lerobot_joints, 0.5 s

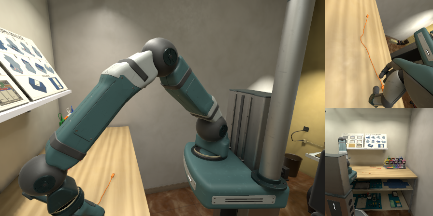R joints -34 41 97 65 159, 443 257 77, 6 30 -95, -60 -75 -27, 16, tips 17 25 106, 17 68 108, 7 43 74. Torso joints 650. Base. Camera 274 574 501, -4 -98 -20, -100 4 3
{"j1.pos": -34.2, "j2.pos": 40.7, "j3.pos": 97.0, "j4.pos": 64.6, "j5.pos": 159.2, "grip.pos": 16, "thumb_x.pos": 17.3, "thumb_y.pos": 25.2, "thumb_z.pos": 106.2, "index_x.pos": 17.3, "index_y.pos": 68.2, "index_z.pos": 108.0, "middle_x.pos": 6.5, "middle_y.pos": 43.3, "middle_z.pos": 74.1, "t1.pos": 649.6, "forward.pos": 0.0, "left.pos": 0.0, "turn_left.pos": 0.0}

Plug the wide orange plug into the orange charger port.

{"j1.pos": -43.7, "j2.pos": 50.5, "j3.pos": 89.9, "j4.pos": 77.0, "j5.pos": 168.2, "grip.pos": 16, "thumb_x.pos": 17.3, "thumb_y.pos": 25.0, "thumb_z.pos": 106.2, "index_x.pos": 17.3, "index_y.pos": 68.3, "index_z.pos": 108.0, "middle_x.pos": 6.5, "middle_y.pos": 43.3, "middle_z.pos": 74.2, "t1.pos": 649.6, "forward.pos": -0.1, "left.pos": 0.0, "turn_left.pos": 0.0}
